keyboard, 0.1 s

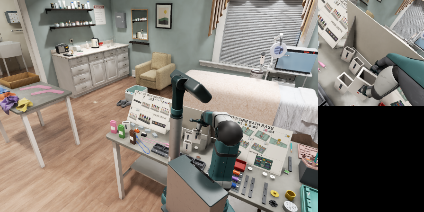R 272 751 1053, -18 98 6, 28 -1 96, 31, tips 15 24 124, 21 70 125, 4 70 125. Base. Camera 958, 1 46 89, 100 -1 0

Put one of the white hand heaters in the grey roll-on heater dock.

> a13 f16 s6 q2 x15
